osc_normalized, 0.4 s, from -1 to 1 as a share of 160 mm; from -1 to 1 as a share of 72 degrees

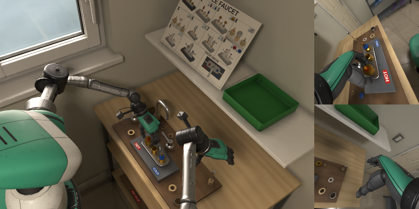R 569 27 328, 0 0 -100, 100 0 0, 96, tips 15 -12 123, 21 106 124, 4 106 125, -13 107 122, -28 104 102. L 442 350 89, -1 0 -100, -50 87 1, 42, tips 15 -18 124, 24 -75 125, 6 -75 125, -10 -40 62, -22 -40 56. Base. Camera 195 -479 1237, 22 65 -73, 95 -31 2

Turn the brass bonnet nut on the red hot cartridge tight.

[0.000, 0.000, 0.000, 0.000, 0.000, 0.000, -1.00, 0.000, 0.000, 0.000, 0.000, 0.000, 0.000, 0.000, 0.000, 0.000, 0.000, 0.000, 0.000, 0.000, 0.000, 0.000, -0.004, -0.005, 0.002, 0.000, 0.000, 0.407, 0.13, 0.000, 0.000, 0.000, 0.000, 0.000, 0.000, 0.000, 0.000, 0.000, 0.000, 0.000, 0.014, 0.001, 0.003, 0.007, 0.000, 0.000, 0.000]
